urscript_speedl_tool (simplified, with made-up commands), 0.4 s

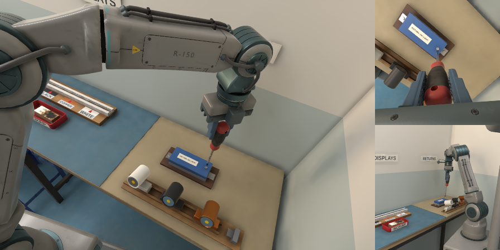R 127 391 344, 1 100 1, 95 -1 32, 33. Camera 1433, 9 73 68, 99 -12 0

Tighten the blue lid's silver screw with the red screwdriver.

speedl(in_tool([-0.003, 0.001, -0.001, -0.01, 0.00, -2.10]), a=5)
rq_move(200)
